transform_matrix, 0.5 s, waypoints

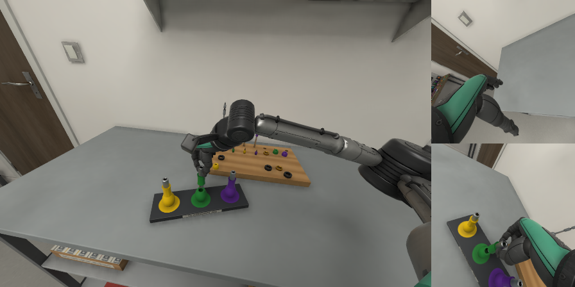R 472 -119 146, 3 1 -100, 94 33 3, 5, tips 15 32 124, 16 59 125, 6 45 63, -10 43 56, -22 42 51. L 507 330 287, 0 0 -100, -100 0 0, 96, tips 15 12 123, 21 -106 124, 4 -106 125, -13 -107 122, -28 -104 102. Base. Head -20 23. Camera 153 -32 437, 80 -32 -51, -35 -94 5
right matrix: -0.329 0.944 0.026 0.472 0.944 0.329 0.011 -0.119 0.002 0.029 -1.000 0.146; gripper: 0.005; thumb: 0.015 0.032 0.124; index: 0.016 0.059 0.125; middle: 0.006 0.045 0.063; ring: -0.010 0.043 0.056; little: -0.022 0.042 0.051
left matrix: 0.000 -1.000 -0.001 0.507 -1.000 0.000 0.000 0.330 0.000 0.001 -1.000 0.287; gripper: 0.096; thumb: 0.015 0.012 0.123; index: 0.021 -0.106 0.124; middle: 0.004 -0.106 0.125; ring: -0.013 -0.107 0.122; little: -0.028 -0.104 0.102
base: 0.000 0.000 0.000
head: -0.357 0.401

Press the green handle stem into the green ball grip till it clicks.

right matrix: -0.330 0.944 0.024 0.471 0.944 0.330 0.017 -0.118 0.008 0.029 -1.000 0.141; gripper: 0.000; thumb: 0.016 0.044 0.121; index: 0.018 0.048 0.122; little: -0.021 0.042 0.051
left matrix: 0.000 -1.000 0.000 0.507 -1.000 0.000 0.000 0.329 0.000 0.000 -1.000 0.287
head: -0.345 0.407
